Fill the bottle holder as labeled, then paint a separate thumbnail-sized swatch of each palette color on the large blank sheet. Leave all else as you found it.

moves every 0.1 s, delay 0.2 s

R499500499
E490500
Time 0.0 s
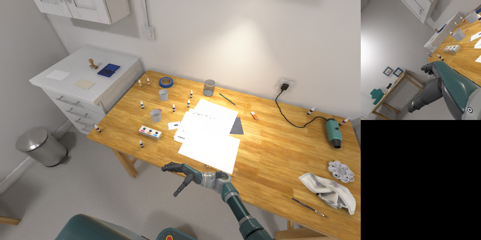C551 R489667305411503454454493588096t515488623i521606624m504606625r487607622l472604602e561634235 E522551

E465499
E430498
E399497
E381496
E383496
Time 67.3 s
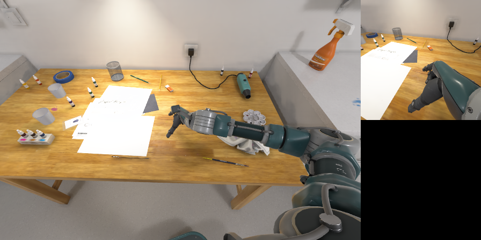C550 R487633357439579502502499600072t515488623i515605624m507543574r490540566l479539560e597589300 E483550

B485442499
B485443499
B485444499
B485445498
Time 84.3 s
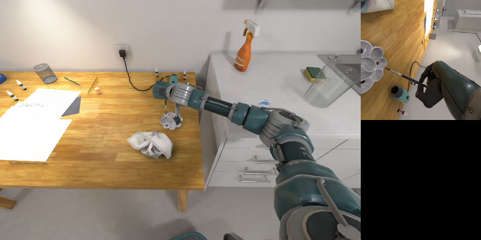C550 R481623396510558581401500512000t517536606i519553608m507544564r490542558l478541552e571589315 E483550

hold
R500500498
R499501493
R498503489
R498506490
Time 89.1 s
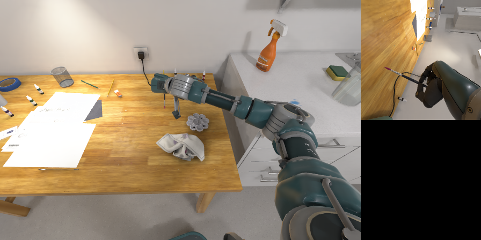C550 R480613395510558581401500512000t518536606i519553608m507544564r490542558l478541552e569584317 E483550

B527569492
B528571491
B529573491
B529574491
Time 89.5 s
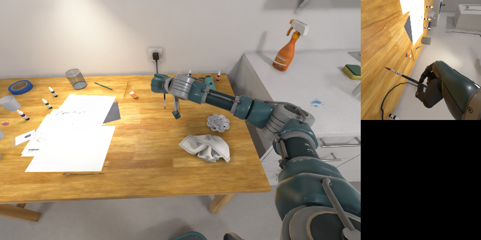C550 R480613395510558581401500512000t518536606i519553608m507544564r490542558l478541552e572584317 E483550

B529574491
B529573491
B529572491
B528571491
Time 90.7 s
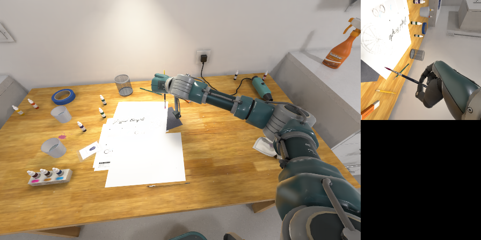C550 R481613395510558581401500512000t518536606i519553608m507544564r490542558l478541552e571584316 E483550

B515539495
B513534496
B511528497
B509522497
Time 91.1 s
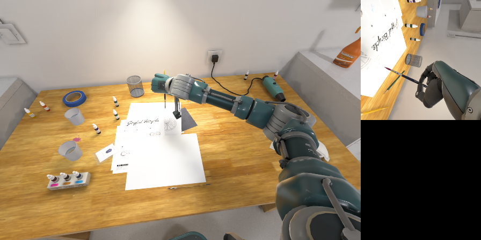C550 R481613395510558581401500512000t518536606i519553608m507544564r490542558l478541552e573584316 E483550

B506516498
B504511498
hold
hold
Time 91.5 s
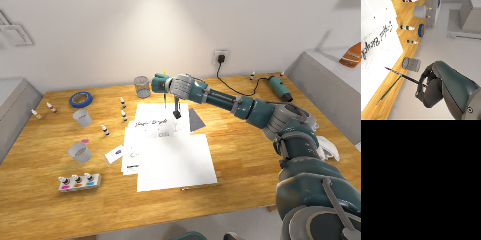C550 R481613395510558581401500512000t518536606i519553608m507544564r490542558l478541552e574584316 E483550

hold
hold
hold
hold
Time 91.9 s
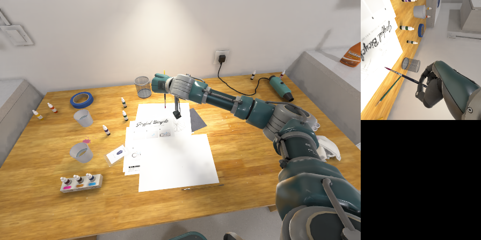C550 R481613395510558581401500512000t518536606i519553608m507544564r490542558l478541552e573584316 E483550

hold
hold
R498502493498500500500
R496504488496500500500
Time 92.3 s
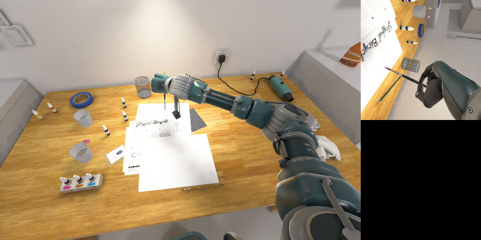C550 R480613395510558581401500512000t518536606i519553608m507544564r490542558l478541552e573584317 E483550

R494506483495500500500
R493507480494500501500
R491509474491500501500
R489510468489500501500
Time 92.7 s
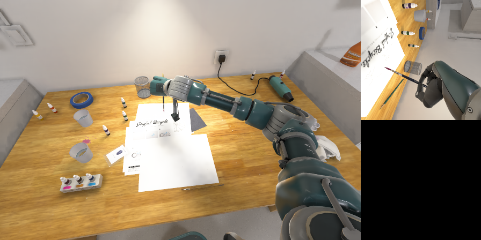C550 R478616388509564576401500512000t518536606i519553608m507544564r490542558l478541552e573585316 E483550

R487511462486500501500
R486513459485500502500
R487514461486500502500
R489515467489500501500
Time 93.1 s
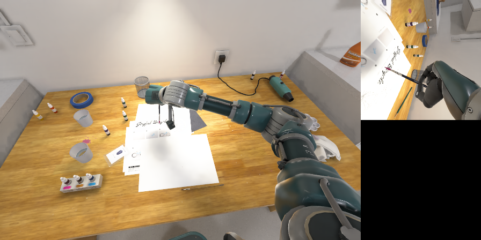C550 R473622373507578563401500512000t518536606i519553608m507544564r490542558l478541552e572587316 E483550

R491514475491500501500
R493512481493500501500
R495510486495500500500
R497507489496500500500
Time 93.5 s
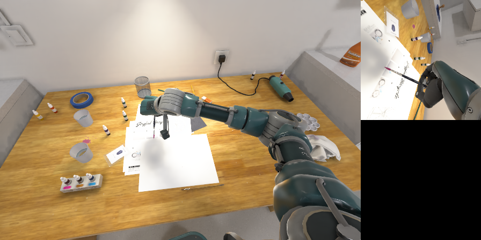C550 R470627363506584553401500512000t518536606i519553608m507544564r489542558l478541552e571590315 E483550

R498504492
R499501496
hold
hold
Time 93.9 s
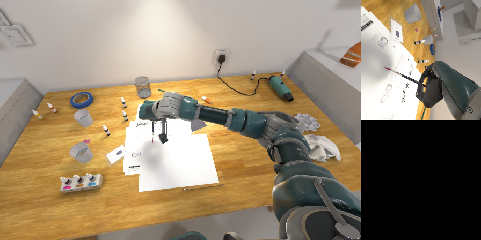C550 R470629361506586551401500512000t518536606i519553608m507544564r490542558l478541552e570591315 E483550

R498505487
R497510478
R498514483
R500513498
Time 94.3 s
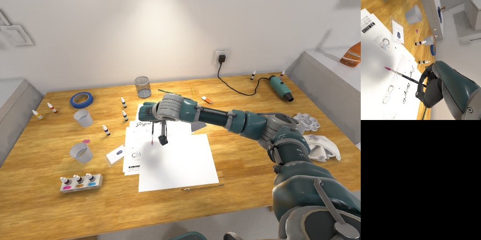C550 R469632356506586551401500512000t518536606i519553608m507544564r490542558l478541552e571593314 E483550

R501509510
R501503514
R501494511
R500488505
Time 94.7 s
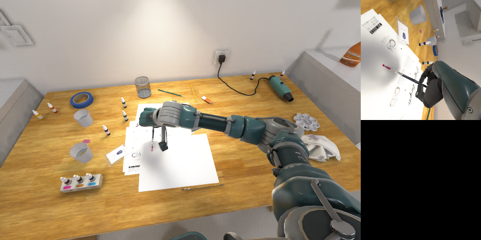C550 R470635360506586551401500512000t518536606i519553608m507544564r489542558l478541552e570594313 E483550

R497490491e501495502
R495497479
R496505483
R499510497
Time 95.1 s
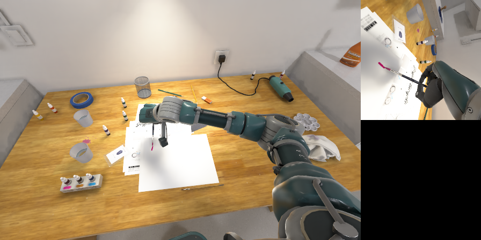C550 R469632357506586551401500512000t518536606i519553608m507544564r490542558l478541552e570592314 E483550

R501508510
R501503514
R500494512
R499489505
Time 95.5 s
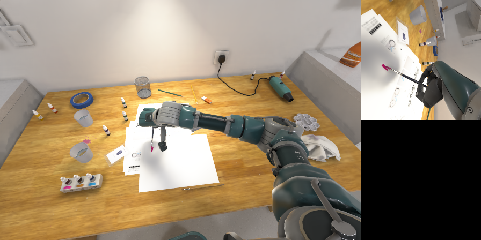C550 R469635360506586551401500512000t518536606i519553608m507544564r489542558l478541552e570593313 E483550

R498490491
R496496479
R496505484
R498510497
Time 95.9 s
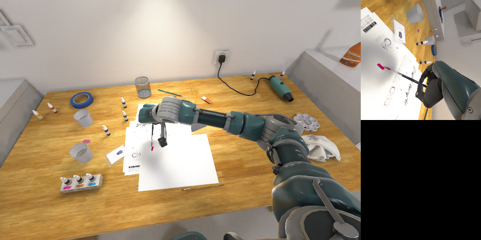C550 R469632357506586551401500512000t518536606i519553608m507544564r489542558l478541552e570593314 E483550

R501509510
R501502514
R501494512
R499488505
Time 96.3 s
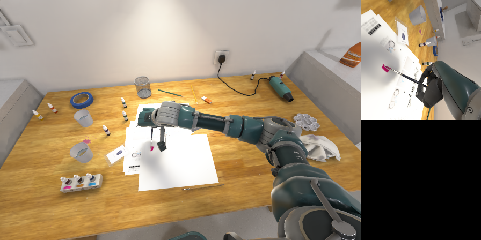C550 R469635360506586551401500512000t518536606i519553608m507544564r489542558l478541552e569594314 E483550

R498491490
R496497479
R497505484
R498510498
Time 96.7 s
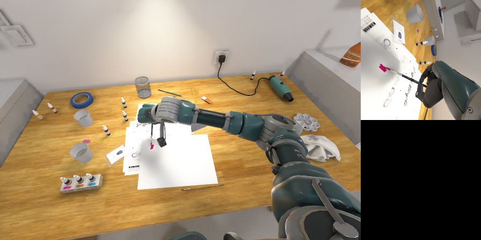C550 R468632357506586551401500512000t518536606i519553608m507544564r489542558l478541552e569593314 E483550

R500509510
R501503513
R501494511
R500488505
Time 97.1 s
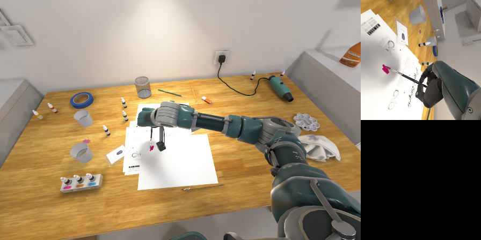C550 R468635360506586551401500512000t518536606i519553608m507544564r489542558l478541552e569594314 E483550

R497490491
R495496480e501501500
R496505484e501504498
R499510498e500503498
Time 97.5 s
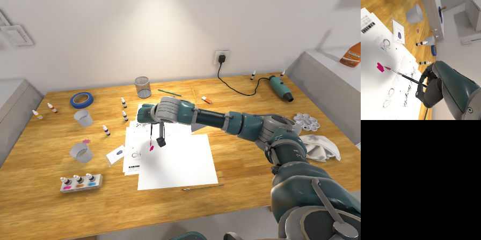C550 R467632356506586551401500512000t518536606i519553608m507544564r489542558l478541552e569593314 E483550

R501509509e499501500
R501503513e499497502
R500494511
R499489505
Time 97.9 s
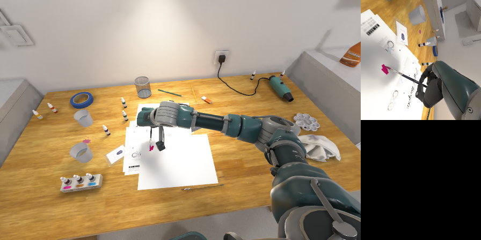C550 R468635360506586551401500512000t518536606i519553608m507544564r489542558l478541552e568593314 E483550

R497491490
R495496479
R497505484
R499510498
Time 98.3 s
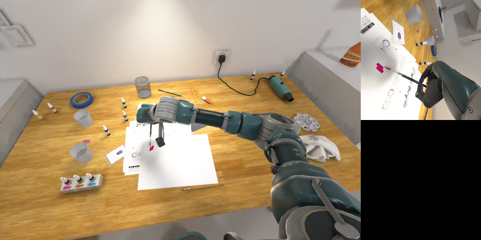C550 R466632356506586551401500512000t518536606i519553608m507544564r489542558l478541552e568593315 E483550

R501509510
R500503514
R500494511t501504499
R500488507
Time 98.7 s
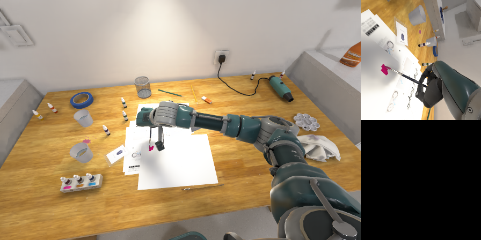C550 R467635359506586551401500512000t518536606i519553608m507544564r489542558l478541552e568594314 E483550

R500485503
R500486502
R500492501
hold
